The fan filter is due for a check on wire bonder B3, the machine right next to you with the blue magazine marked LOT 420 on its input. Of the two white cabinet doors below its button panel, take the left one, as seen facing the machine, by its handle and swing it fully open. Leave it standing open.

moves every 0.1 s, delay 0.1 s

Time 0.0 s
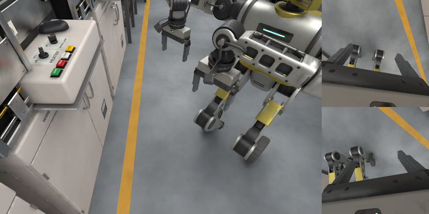C548 R515617435500600500429500570110e512572507 L540610360500600500429500570110e601564321

hold
R500503500e500503500 L500503500
R500510500e500510500 L500510500e500510500
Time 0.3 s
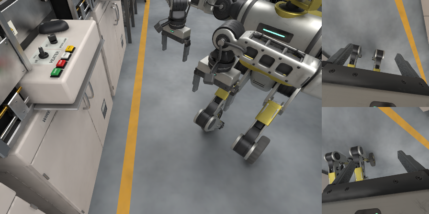C548 R515617435500600500429500570110e512572507 L540610360500600500429500570110e601565321

R500518500e500517500 L500518500e500518500
R500523500e501517501 L500523500e500522500
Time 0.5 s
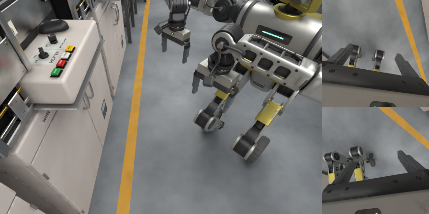C548 R515620435500600500429500570110e512574507 L540613360500600500429500570110e601566321

R500524500e502516501 L500524500e500523500
R500523500e501520501 L500523500e500522500
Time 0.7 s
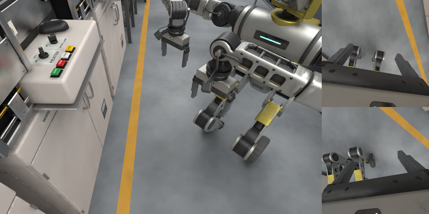C548 R515627435500600500429500570110e512579507 L540620360500600500429500570110e601574321

R500518500e499527499 L500518500e500520500
R500509500e499519499 L500509500e500512500
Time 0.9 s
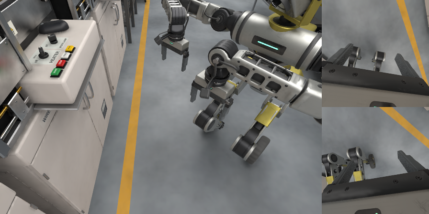C548 R515630435500600500429500570110e512582507 L540623360500600500429500570110e601576321

Re500506500
hold
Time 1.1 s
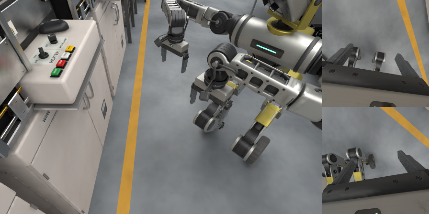C548 R515631435500600500429500570110e512587507 L540624360500600500429500570110e601580321

hold
R485502494498503504489 L503494497
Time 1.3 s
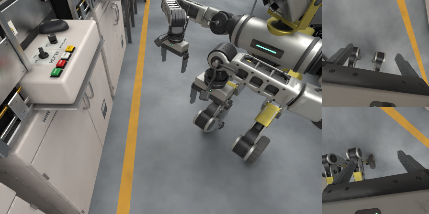C548 R515631435500600500429500570110e512587507 L540624360500600500429500570110e601580321

R470503488495506509478e494520494 L506487494
R462503484494507512500e494518493 L508480491
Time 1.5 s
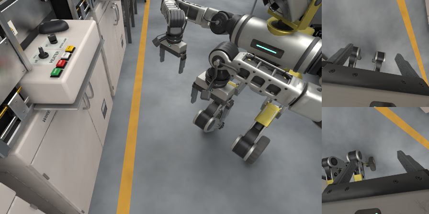C548 R511632433496600498431499573092e511590506 L541622359500600500429500570110e601579321

R459502483494508513489e493520490 L511474490
R457503483493509513500e494521489 L513467487e515478495
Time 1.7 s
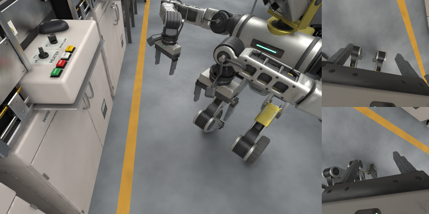C548 R502632430486599494436496576077e510594504 L543617357500600500429500570110e603577320

R456503483493509514489e495520490 L515462484e520469496
R456504483493508514500 L517458483e524464498
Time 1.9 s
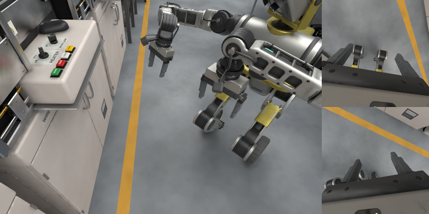C548 R493633426476597490442494581066e509599502 L546610354500600500429500570110e606573319

R456505483493508514488 L518458482e525464501
R456505484493509514500 L518457482e525465504
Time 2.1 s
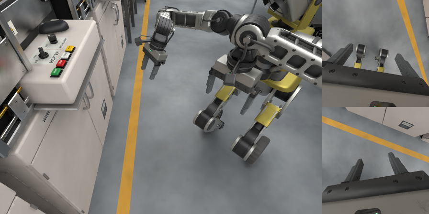C548 R483634422466593487447493585054e508603499 L550600350500600500429500570110e611565318

R456505484493509514496 L517459483e524468506
R456506485493508514500 L515463485e521471508
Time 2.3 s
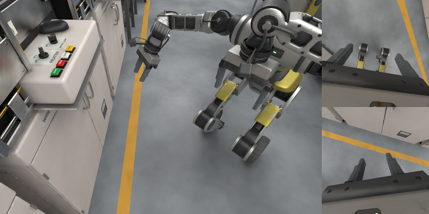C548 R473635419456588485454492589050e507607496 L554591346500600500429500570110e617557319

R456507486492508514500 L513467487e517477508
R456508487492509514500 L511472489e513482508
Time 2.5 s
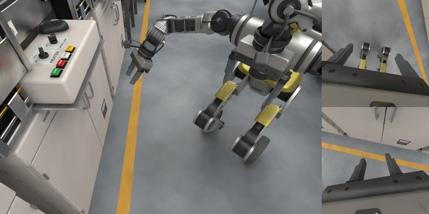C548 R464637416446582483461493592050e506611493 L557583343500600500429500570110e622550320

R457510487493509514500 L510477490e511485508
R458512488493509514500 L507483493e509488507
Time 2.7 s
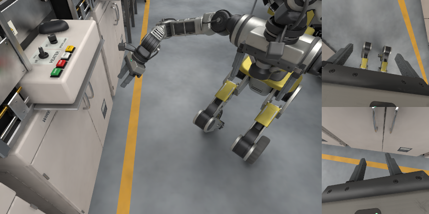C548 R454639413437576483468494595050e506614491 L560577341500600500429500570110e625546322

R459513490493508513500 L505487495e506491505
R463514492494507512500 L503493497e503495503
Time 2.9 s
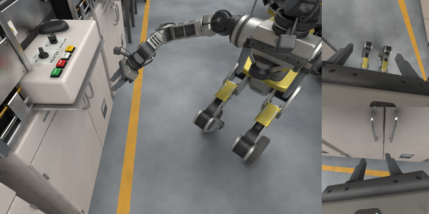C548 R445641410428568484475496597050e506619487 L561573339500600500429500570110e627544324

R470514494495506511500e498504490
R483509497496504507500e497496497
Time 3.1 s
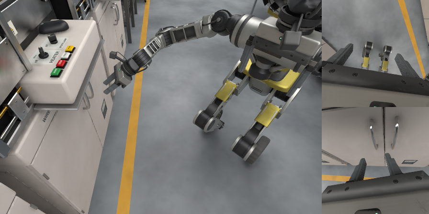C548 R437645408422561485480498598050e506622484 L562572339500600500429500570110e628542324

Re498496500
R500500500
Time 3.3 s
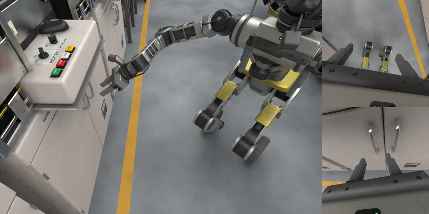C548 R435646408419557486482500598050e505622483 L562572339500600500429500570110e628542325

hold
R498501499
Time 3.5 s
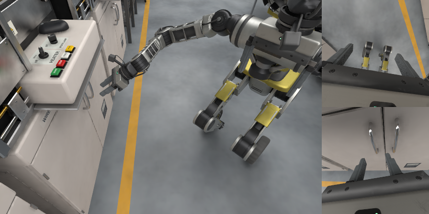C548 R435646408419557485482500598050e505621483 L562572339500600500429500570110e628542324

R488507497e497499494
R477513495e495499488
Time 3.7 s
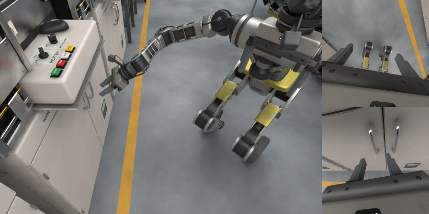C548 R432647407419557485482500598050e505621482 L562572339500600500429500570110e628542325

R470518495e494500484
R468520494e494501481
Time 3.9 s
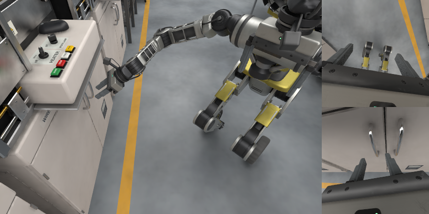C548 R428650406419557486482500598050e504621480 L562572339500600500429500570110e628542325

R471519494e495501480
R477516496e496501482
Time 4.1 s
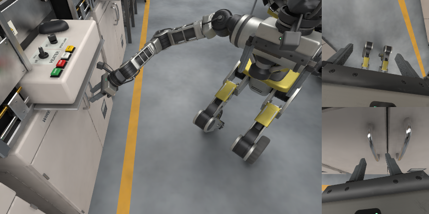C548 R419655405419558486482500598050e502621474 L562572339500600500429500570110e628542325

R483512497
R488509498
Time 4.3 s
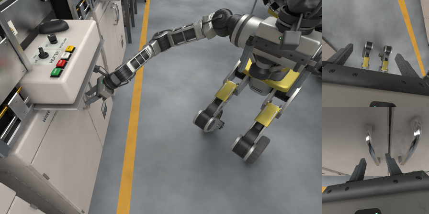C548 R415658404419557485482500598050e502622470 L562572339500600500429500570110e628542324

R494504499
hold
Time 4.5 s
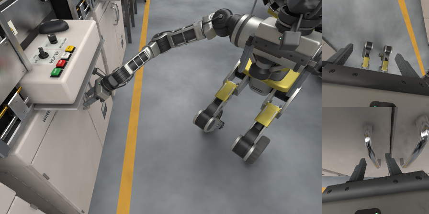C548 R414659404419557485482500598050e502622469 L562572339500600500429500570110e628542324

hold
R500500500500500500460
